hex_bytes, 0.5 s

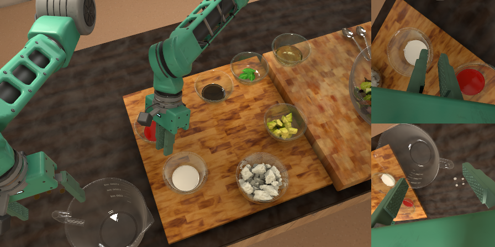R -279 632 188, 12 99 -7, -96 10 -27, 104. L -79 761 355, -12 86 -50, -66 30 68, 20. Camera 862, -3 87 50, 100 3 0

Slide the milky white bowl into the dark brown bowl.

8008008008008008000007F78098238017F8800CE6
